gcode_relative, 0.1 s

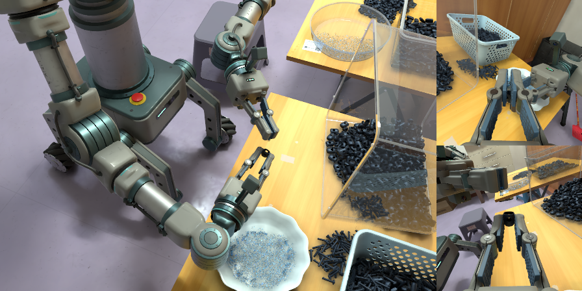R 550 -178 124, -3 100 -4, 96 2 -26, 14. L 546 -148 180, 78 -62 -13, -59 -78 21, 3. Camera 736 -632 841, -32 50 -81, 86 50 -3

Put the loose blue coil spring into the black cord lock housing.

T1 G91 G1 X0.0 Y0.0 Z0.0 A0.0 B0.0 C0.0 S0.1
T2 G91 G1 X2.0 Y-2.4 Z-2.1 A0.0 B0.0 C0.0 S0.0
